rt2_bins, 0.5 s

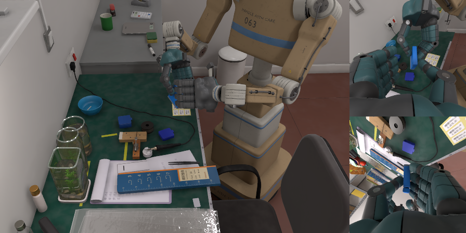R 524 -143 212, 42 46 -78, -91 19 -38, 12, tips 0 -23 180, 43 15 183, 14 15 183, -14 15 183, -43 15 183. L 559 -49 265, -6 -90 -44, -94 20 -28, 56, tips 0 43 180, 43 -39 183, 14 -39 183, -14 -39 183, -43 -39 183. Camera 1411 663 1075, -56 -51 -65, -68 74 0

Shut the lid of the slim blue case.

0 123 115 119 138 134 107 255 128 128 128 128 128 128 128 128 128 128 128 128 128 128 128 147 187 134 128 128 126 164 128 128 128 128 128 128 128 128 128 128 128 128 128 128 128
